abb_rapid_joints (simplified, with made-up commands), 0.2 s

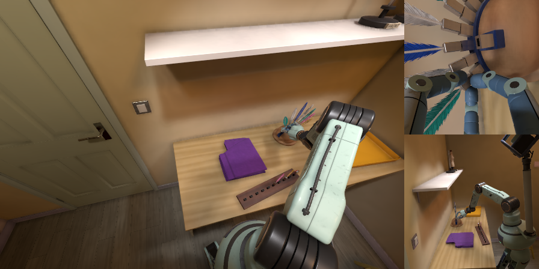R joints 62 66 81 -59 -40 -117, 437 -598 120, 76 -35 -54, -23 63 -74, 9, tips 0 -15 145, 6 4 142, -13 7 145. Torso joints 304. Base. Camera 42 179 834, 60 -26 -76, -40 -92 0
MoveAbsJ [61.5,66.0,80.6,-59.0,-39.7,-116.6], v10, fine, tool0;
g_MoveTo 8.8;
Set_thumb [0.0,-14.9,144.7];
Set_index [6.2,3.6,142.0];
Set_middle [-13.1,7.4,144.8];
Set_torso [303.8];
Set_base [0.0,0.0,0.0];

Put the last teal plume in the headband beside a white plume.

MoveAbsJ [61.7,64.2,83.4,-57.3,-39.4,-119.1], v60, fine, tool0;
g_MoveTo 15.9;
Set_thumb [0.0,-19.0,146.7];
Set_index [9.2,5.5,146.0];
Set_middle [-16.1,9.4,146.8];
Set_base [0.0,-0.2,0.0];
